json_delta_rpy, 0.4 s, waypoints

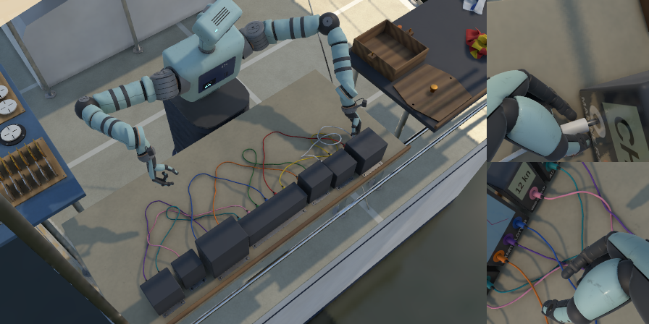R 443 -418 220, 56 66 -50, 18 -68 -71, 18, tips 13 18 105, 13 61 105, 5 36 62. L 647 332 43, 65 -58 -50, 2 -64 77, 10, tips 13 -23 104, 13 -56 106, 5 -36 59. Base. Camera 1293 -690 1628, -45 31 -84, 61 80 -3

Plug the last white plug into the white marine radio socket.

{"right": {"thumb": {"thumb_x": -0.1, "thumb_y": -0.3, "thumb_z": 0.0}, "index": {"index_x": -0.3, "index_y": 0.0, "index_z": 0.1}, "middle": {"middle_x": 0.0, "middle_y": 0.2, "middle_z": -0.7}}, "left": {"position": {"x": -26.9, "y": -2.9, "z": -1.5}, "rotation": {"roll": 0.0, "pitch": -3.8, "yaw": 2.8}, "grip": 0.14, "thumb": {"thumb_x": 0.4, "thumb_y": 0.2, "thumb_z": 0.0}, "index": {"index_x": 0.0, "index_y": 0.1, "index_z": 0.0}, "middle": {"middle_x": 0.1, "middle_y": -0.3, "middle_z": 3.9}}}
